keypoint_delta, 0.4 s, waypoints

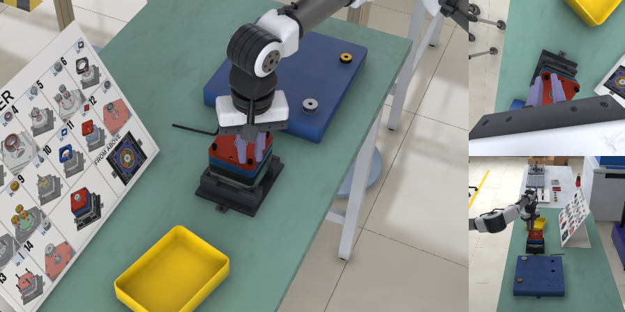R 33 901 841, -1 100 -1, -99 -1 -16, 17. Camera 1024, 0 73 68, 100 -1 0

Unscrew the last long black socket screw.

R500506499497501478504501525
